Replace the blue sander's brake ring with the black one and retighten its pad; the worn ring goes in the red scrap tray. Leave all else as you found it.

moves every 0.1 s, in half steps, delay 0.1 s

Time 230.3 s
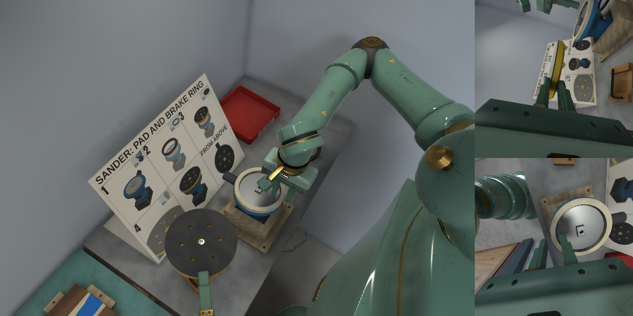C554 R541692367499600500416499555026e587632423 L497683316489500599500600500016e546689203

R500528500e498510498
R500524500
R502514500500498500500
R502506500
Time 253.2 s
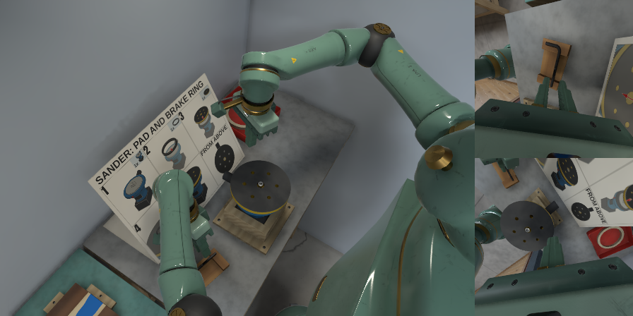C554 R522672393500600500447500585000e587623423 L494723342529591470438542566019e495664289

L505514493500498500497
L506522489
L508528488500498500500
L510528490
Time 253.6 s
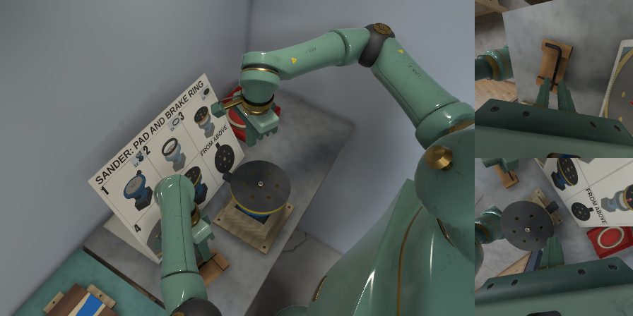C554 R522672393500600500447500585000e587623423 L495727340530591470437542566016e496667287

L508524490
L507516493
L505512495
hold
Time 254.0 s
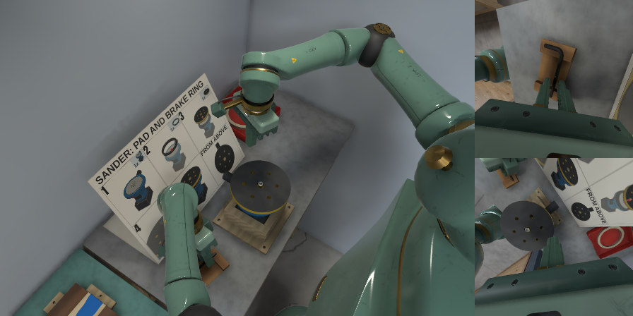C554 R522672393500600500447500585000e587623423 L497731339530591470437542566016e497669286

hold
L502500500500500500485
hold
hold
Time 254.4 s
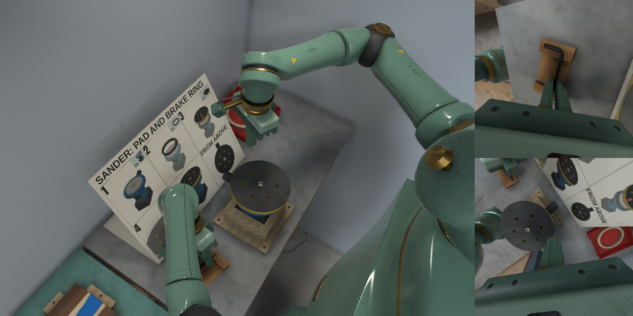C554 R522672393500600500447500585000e587623423 L497731339530591470437542565006e497669286

hold
L500500500
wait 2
L500496500
L500492500
L500482498
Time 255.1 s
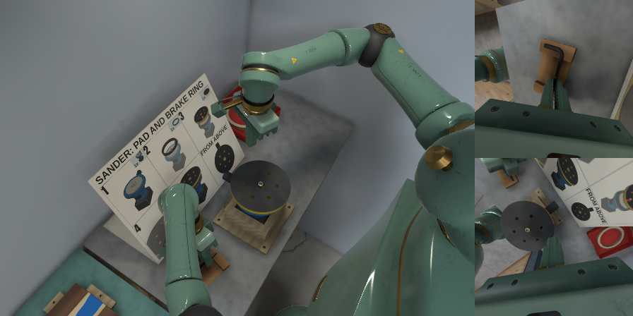C554 R522672393500600500447500585000e587623423 L497731339530591470437542565005e497669286

L502474498
L502464498
L502458500
L500462500
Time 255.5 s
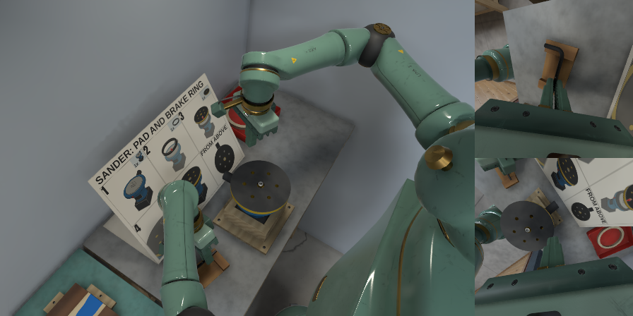C554 R522672393500600500447500585000e587623423 L497725339529591470437542566005e494667284

L500474498
L500486498
hold
hold
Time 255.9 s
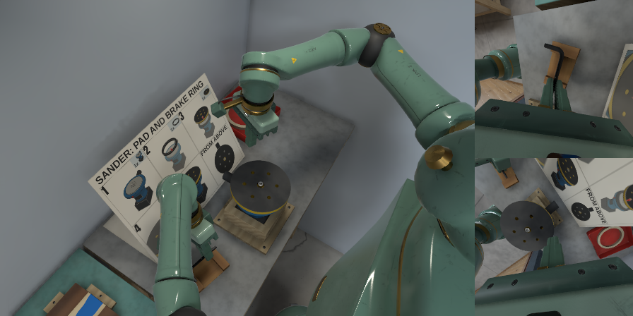C554 R522672393500600500447500585000e587623423 L497720339529591470437542566005e492665284

L502482502504502499500
L507460503510504496500e487496484
L512430508523510494500
L521406515539516493500
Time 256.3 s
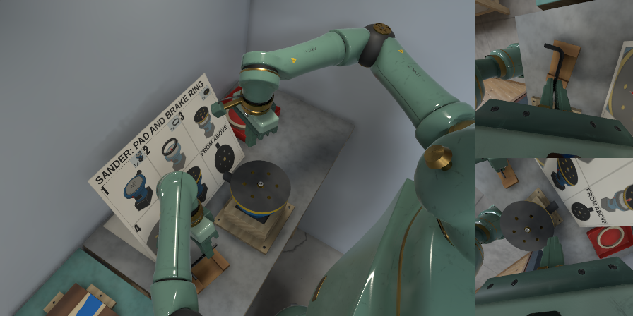C554 R522673393500600500447500585000e587623423 L498715339530592475439539569005e489664280

L534392522552522493500
L550392528560526494500e494516467
L563402534564528497500e517536479
L570414539565528501500e535550492
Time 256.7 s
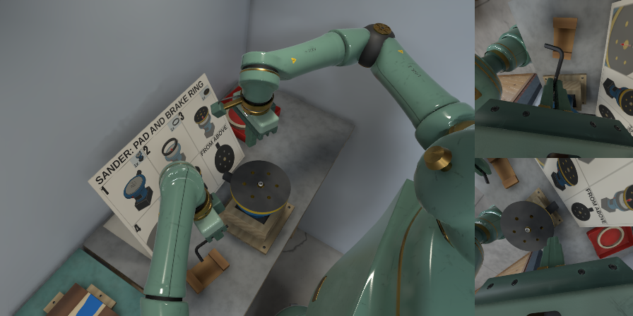C554 R522672392500600500447500585000e587623423 L506692345532595507454509588005e487667273

L577430543566528507500
L582442549569526510500
L582456551569524514500
L580468551569520520500
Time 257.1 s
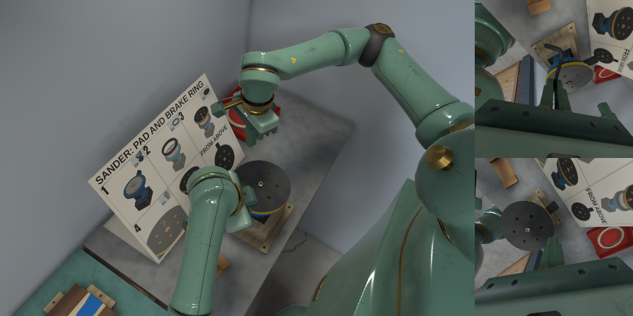C554 R522672393500600500447500585000e587623423 L522678355532584545474462589005e502681275

L574484550567516525500
L566494549566512529500
L555510547562508530500
L544522543554506529500
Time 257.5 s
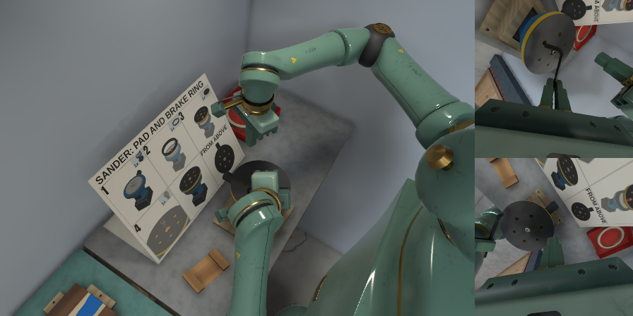C554 R522672393500600500447500585000e587623423 L538676366526560575496423563005e529696272

L530526531538504522500e557526455
L518524521520502513500
L510516510509500505500
hold
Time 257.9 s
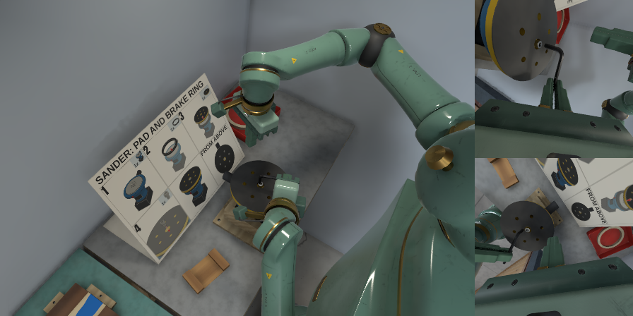C554 R522672392500600500447500585000e587623423 L543681372522545587509411544005e537699266

L502500500
hold
hold
L502502502500498500500
L503504504
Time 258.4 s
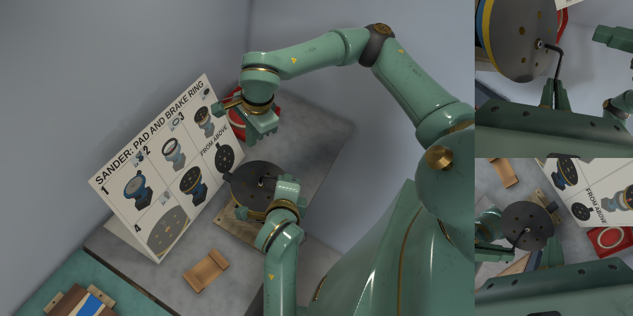C554 R522672393500600500447500585000e587623423 L544682372521544587509410543005e537699265

L505508505498496500500
L505510505
L503508504500498502500
hold
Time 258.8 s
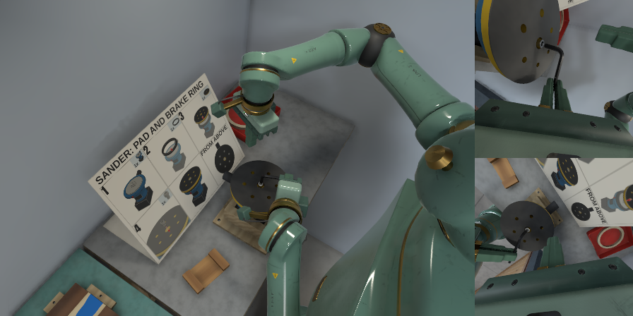C554 R522672393500600500447500585000e587623423 L544683373519545587508411544005e539700266

L500502498
hold
hold
hold
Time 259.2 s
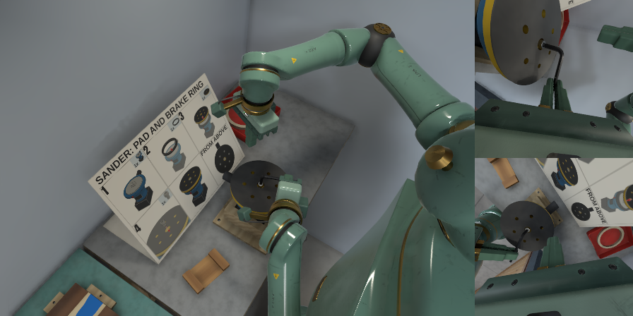C554 R522672393500600500447500585000e587623423 L544684373519545587508411544005e539700265

hold
L500500500
L500502500
L500504500
L502506500
L502506500
L500506500
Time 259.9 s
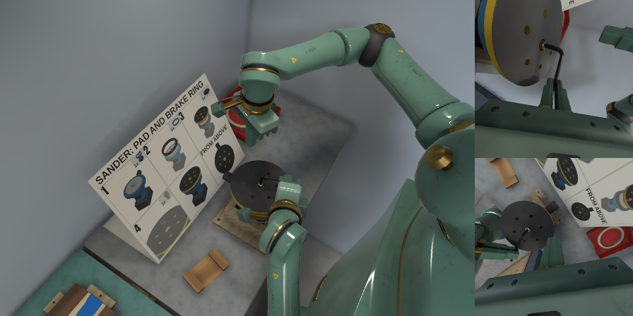C554 R522672393500600500447500585000e587623423 L544685373519545588508411544005e539700265

hold
hold
hold
L501500496500508500500
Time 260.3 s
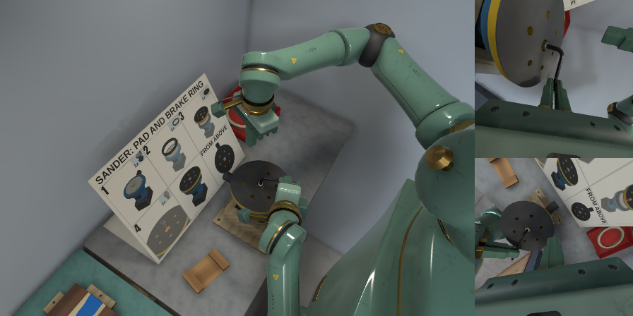C554 R522672393500600500447500585000e587623423 L544686373519545587508411544005e539700264

L500500490500516500500
L500500486500528500500e446492495
L497500482500536500500e432486496
L496498478500540500500e424480497
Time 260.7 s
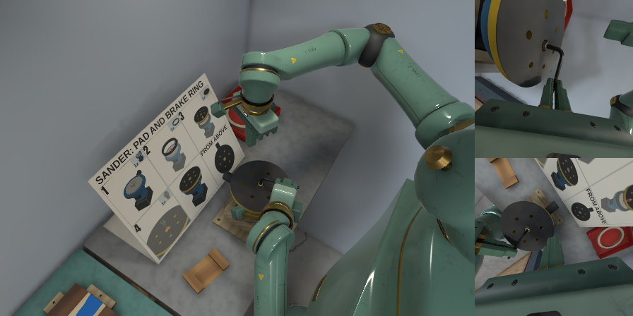C554 R522672392500600500447500585000e587623423 L544686371535545582516411542005e528698263

L494498479500540500500e429476500
L493498483500534500500
L496498489500524500500
L499498494
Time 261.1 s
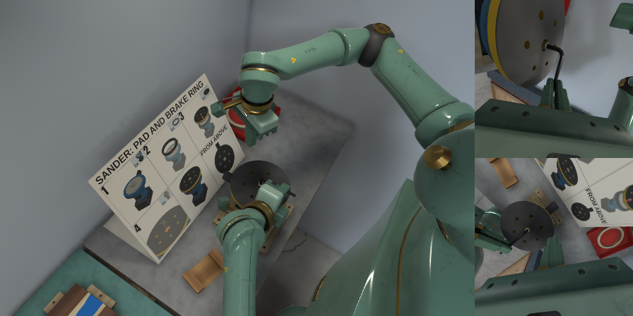C554 R522672393500600500447500585000e587623423 L542686367554545571525411537005e516694264

hold
hold
L502498498502500500510
hold
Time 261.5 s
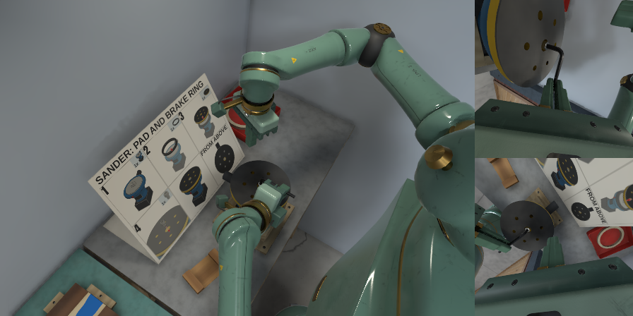C554 R522672393500600500447500585000e587623423 L542686367555545571526411536016e516693263

hold
hold
L500500500500500500485
L498502498
L494500491
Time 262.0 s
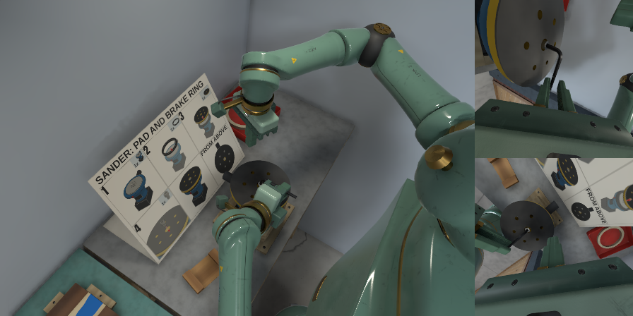C554 R522672393500600500447500585000e587623423 L542686367555544571526410536005e516694263

R502502498 L487496482498502502510
R503510491 L471492464
R507520481 L453490441498502502500
R510530474 L440492425497502505500e458486434
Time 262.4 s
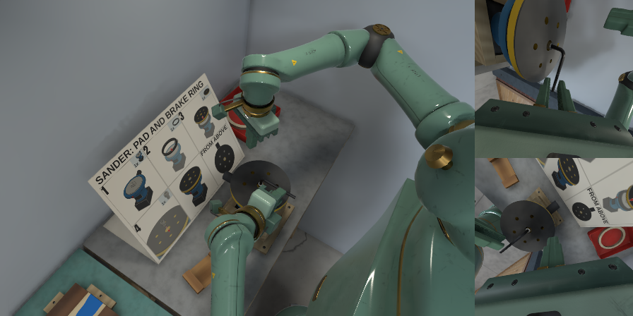C554 R523675391500600500447500585000e587625423 L536685359555546570527411537015e510692256

R510540474 L433494416495504505500e457480426
R509544480 L440496423497504505500e461476430
R506544489 L455496443497504505500e473480448
R503536495 L474498468e485488472
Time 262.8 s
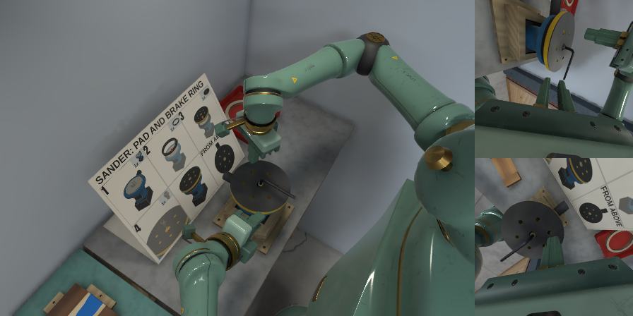C554 R524684387500600501447500585000e586630423 L524684344555550567531413539015e503688242

R502524500 L490498488
R500512500
L500500500
hold
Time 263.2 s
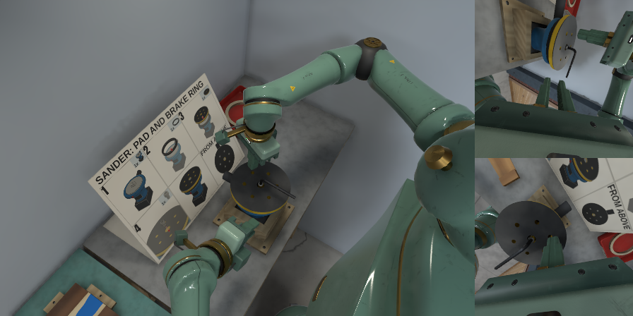C554 R524688387500600501447500585000e586632423 L522684342555550567532414539015e502687241

hold
R502500500
R514500502
R535500504
R559498490
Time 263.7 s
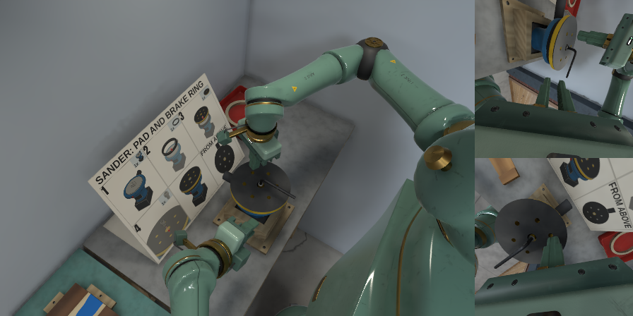C554 R527688387500600501447500585000e589632424 L522684342555550567532414539015e502687241

R579498462
R565500432e511504502
R526500406e460508491
R478500406498500500500e418512474
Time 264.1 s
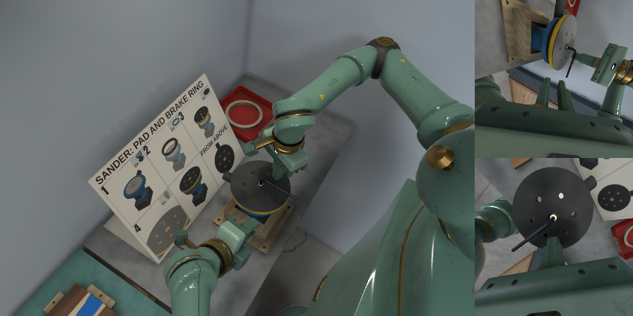C554 R539688374500600501447499585000e591633424 L522684342555550567532414539015e502687241

R434500426
R411500469
R405498517
R428500561500500500500
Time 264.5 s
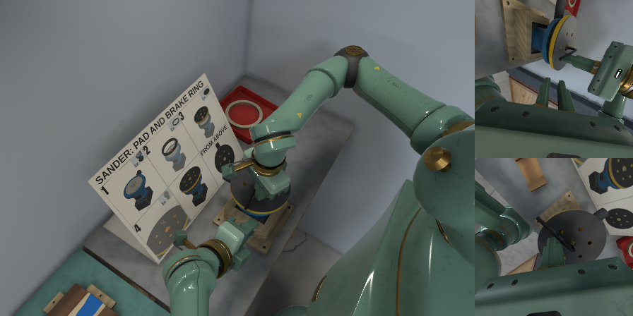C554 R523688367500600500447500585000e574634417 L522684342555550567532414539015e502687241

R467500591
R515500597
R562500578
R589500535
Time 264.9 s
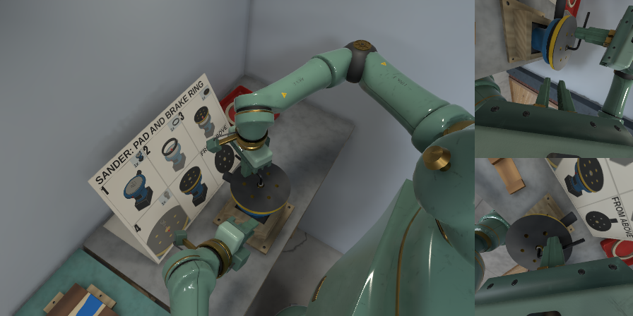C554 R524688385500600500447500585000e586632423 L522684342555550567532414539015e502687241

R595498485
R575498442
R539500410
R491500404
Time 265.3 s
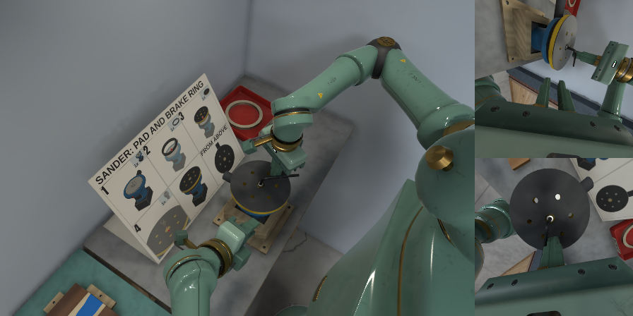C554 R539688378499600501447499585000e595633425 L522684342555550567532414539015e502687241

R443500419
R415500456
R405500504e443490474
R424500552
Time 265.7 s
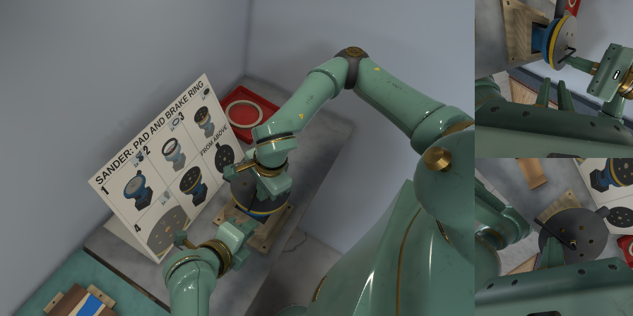C554 R524688366501600501447500585000e574634417 L522684342555550567532414539015e502687241

R457500589
R503500599
R551498584
R583498546
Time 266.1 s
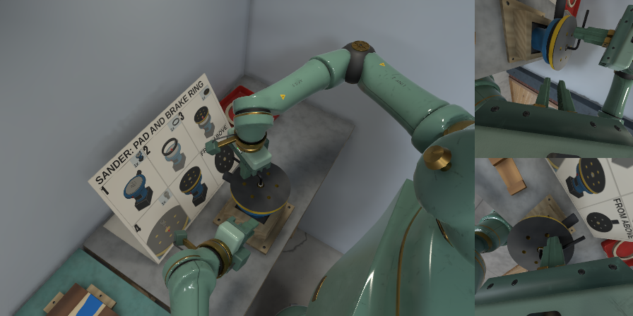C554 R523688384500600500447500585000e584632422 L522684342555550567532414539015e502687241

R597500499
R583500453
R550498416
R501498402
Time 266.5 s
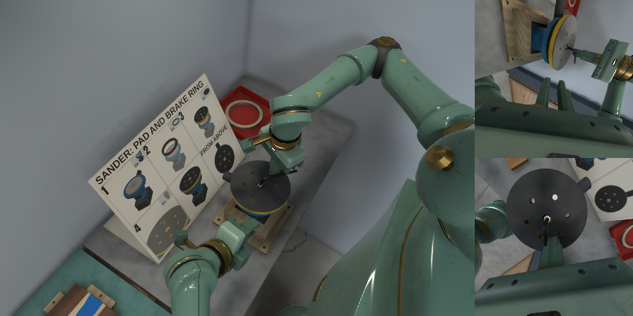C554 R539688377499600501447499585000e593633425 L522684342555550567532414539015e502687241

R454500413
R422502447
R405502492
R417500539e471486487
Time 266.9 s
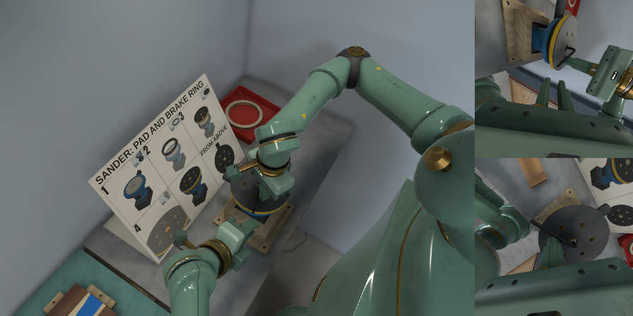C554 R525689366501600501447500585000e575635417 L522684342555550567532414539015e502687241

R445500581
R491500597
R540500590
R577498558
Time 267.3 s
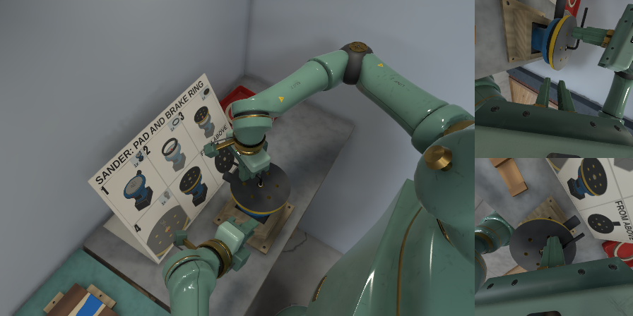C554 R522689383500600500447500585000e583632422 L522684342555550567532414539015e502687241

R597498511
R589498464
R562498422
R516500404
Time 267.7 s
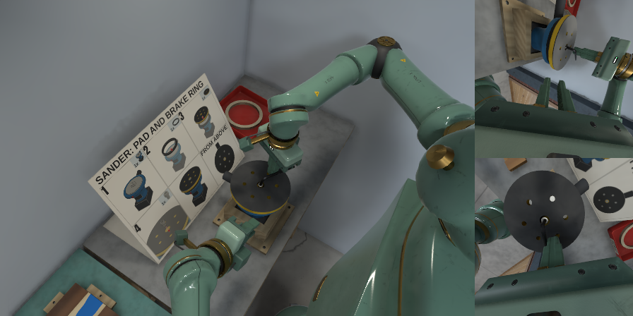C554 R539688378499600500447499585000e594633425 L522684342555550567532414539015e502687241

R466500409
R428500437
R405500480
R411500528
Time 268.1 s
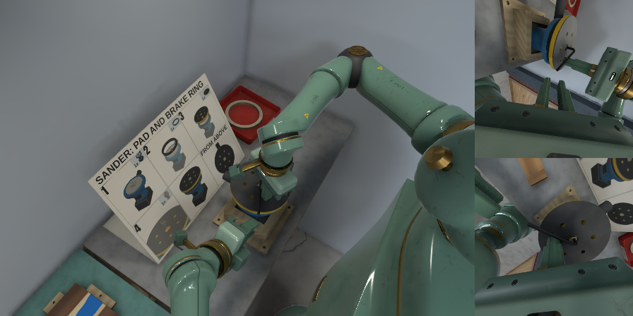C554 R526689365500600501447500585000e575635418 L522684342555550567532414539015e502687241

R437500572
R480500595e541482523
R529500596
R569500567
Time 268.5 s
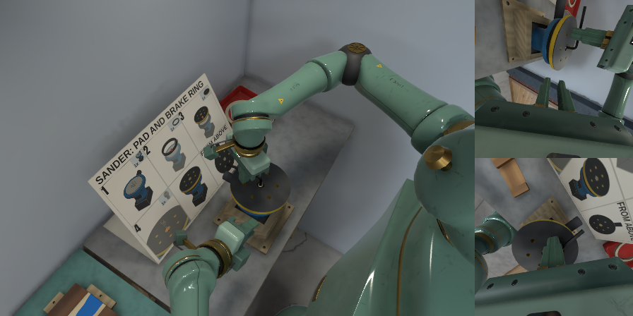C554 R521689382500600500447500585000e582632421 L522684342555550567532414539015e502687241

R596498524
R591498476
R569500431
R527500408
